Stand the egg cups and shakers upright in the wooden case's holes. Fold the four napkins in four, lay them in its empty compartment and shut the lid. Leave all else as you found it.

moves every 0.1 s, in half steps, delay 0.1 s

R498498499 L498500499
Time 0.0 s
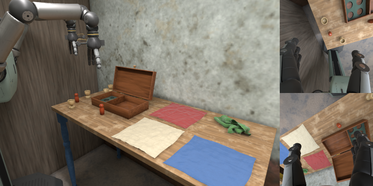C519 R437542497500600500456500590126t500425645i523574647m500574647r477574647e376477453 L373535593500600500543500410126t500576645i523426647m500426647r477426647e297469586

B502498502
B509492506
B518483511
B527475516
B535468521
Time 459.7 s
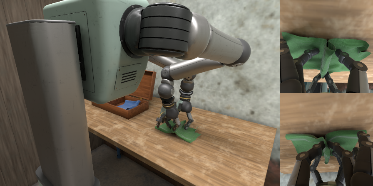C519 R541622456520596521425502566000t500489646i523580645m500507648r477578645e583520407 L556628471486597480575497434041t500533645i523403634m500474645r477403634e501521472

Lm500487502r500496496
Lt500498500m500490502
Lt500499500m500496502r500497497
Lt500496499i500501501m500506500r500499500
Lt500493499i500503503m500512499r500504504
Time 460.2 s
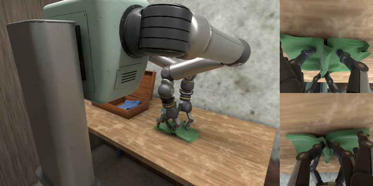C519 R541622456520596521425502566000t500489646i523580645m500507648r477578645e583520407 L556628471486597480575498434050t500535645i523398629m500467646r477399630e501521472

Lt500490498i500506505m500516497r500506505
Lt500488498i500506505m500518496r500508506
Li500506505m500510498r500507505
Lt500494500i500506505m500503501r500507505
Lt500507502i500493494m500485504r500491493
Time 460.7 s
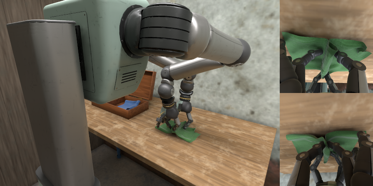C519 R541622456520596521425502566000t500489646i523580645m500507648r477578645e583520407 L556629471486597480575497434021t500524643i523404635m500486643r477406636e501521473

Lt500511503i500492493m500484504
Lt500513502m500485502r500491493
Lt500511501m500487502r500496497
Lm500488502
L497498500
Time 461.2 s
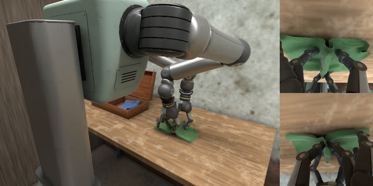C519 R541622456520596521425502566000t500489646i523580645m500507648r477578645e583520407 L556628471486597480575497434041t500533645i523398629m500474645r477398630e501521473

Lt500498500m500490502
Lt500496500r500498498
L497502500t500495500
hold
Lm500497502
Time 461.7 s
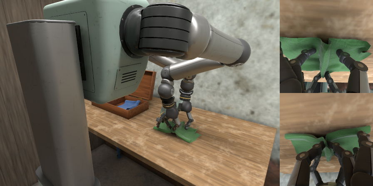C519 R541622456520596521425502566000t500489646i523580645m500507648r477578645e583520407 L556628471486597480575497434049t500534645i523398629m500467646r477399631e501520473

hold
Lm500498502
L496506501m500499501
R500498500 L494508500
L494508500m500499501
hold
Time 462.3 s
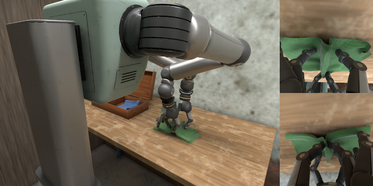C519 R541622456520596521425502566000t500489646i523580645m500507648r477578645e583520407 L556628471486597480576498435045t500532645i523398629m500469647r477399631e501520472

hold
Lm500498501
hold
hold
hold
hold
hold
hold
hold
hold
hold
Lm500499502
hold
hold
hold
hold
Lm500498501
hold
hold
hold
hold
hold
hold
hold
hold
hold
hold
hold
hold
hold
hold
hold
hold
hold
hold
hold
hold
hold
hold
hold
hold
hold
hold
hold
hold
hold
hold
Lm500499501
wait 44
Lm500498501
hold
hold
hold
hold
hold
hold
Lm500499501
hold
hold
hold
hold
hold
hold
hold
hold
hold
hold
hold
hold
hold
hold
hold
hold
Lm500499502
hold
hold
hold
hold
hold
hold
hold
hold
hold
hold
Lm500498501
hold
hold
hold
hold
hold
hold
hold
hold
hold
hold
hold
hold
hold
hold
hold
hold
hold
hold
hold
hold
hold
Lm500499500
hold
hold
Lm500499501
hold
hold
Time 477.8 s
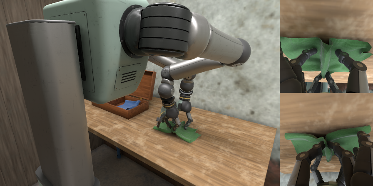C519 R541621456520596521425502566000t500489646i523580645m500507648r477578645e583520407 L555628471485597480576498435044t500532645i523398629m500470646r477399631e501520473

Lt500500499
hold
Lm500499502
hold
hold
Lm500499502
Lt500500501
hold
hold
hold
hold
hold
hold
hold
hold
hold
hold
hold
hold
hold
hold
Lm500498501
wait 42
Lm500499500
hold
hold
hold
hold
hold
Lm500500502
hold
Lt500500499
hold
